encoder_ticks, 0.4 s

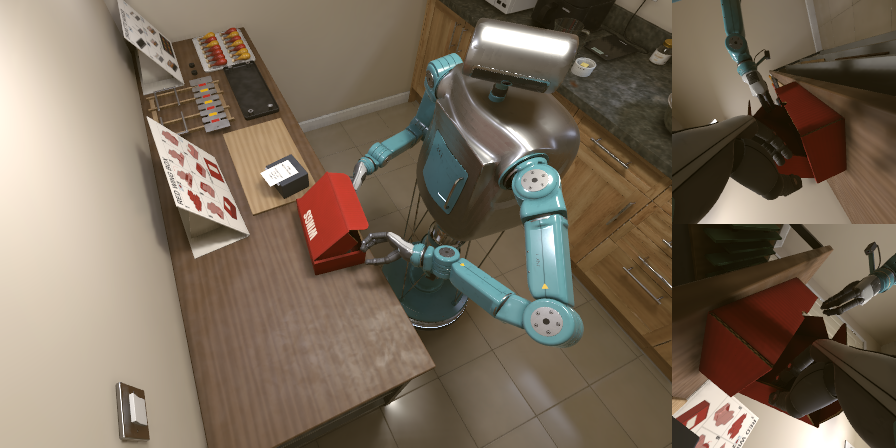R joints -7 20 -24 124 5 -16 -81, 462 -116 999, 99 -13 -3, 13 99 0, 0, tips 16 36 124, 24 49 125, 5 51 125. L joints 60 70 -101 134 -48 -31 34, 419 159 996, 93 -6 -36, 3 100 -9, 26, tips 15 -27 125, 21 -68 126, 4 -68 125. Torso joints 365. Base. Camera 642 615 1897, -15 -54 -83, -96 28 -1
1968,2276,1777,3459,2109,1869,1121,0,16,36,124,24,49,125,5,51,125,2736,2842,897,3578,1498,1693,2437,26,15,-27,125,21,-68,126,4,-68,125,365,0,0,2048

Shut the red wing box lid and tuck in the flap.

1970,2274,1776,3457,2109,1863,1121,0,21,54,118,20,36,119,5,49,124,2961,2937,880,3623,2001,1811,2429,59,15,-10,125,21,-85,126,4,-85,125,365,0,0,2048
